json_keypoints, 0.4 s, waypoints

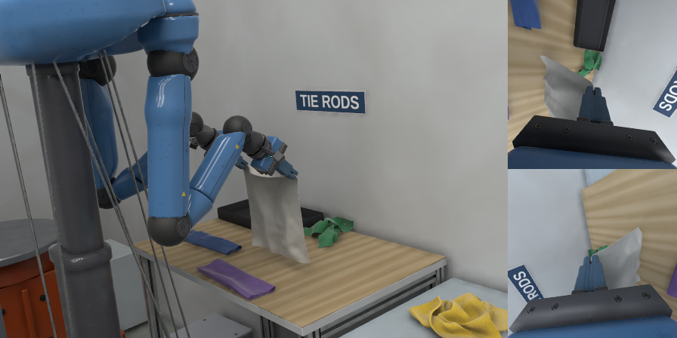R 439 -166 1171, 74 0 -67, -67 0 -74, 2. L 440 64 1171, 74 0 -67, 67 0 74, 3. Base. Camera -589 -1380 1544, 58 78 -22, 79 -61 -9
{"right": {"points": [349.8, -166.1, 1251.2, 446.2, -166.1, 1178.8, 431.2, -166.2, 1162.3]}, "left": {"points": [351.5, 64.9, 1252.2, 447.6, 64.5, 1179.5, 432.4, 64.5, 1162.9]}, "base": [0.0, 0.0, 0.000]}

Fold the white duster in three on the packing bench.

{"right": {"points": [316.9, -166.6, 1232.1, 419.2, -167.6, 1168.7, 407.3, -167.6, 1152.6]}, "left": {"points": [317.4, 67.6, 1235.2, 419.7, 67.0, 1171.5, 407.7, 67.0, 1155.5]}, "base": [-0.2, 0.0, 0.000]}
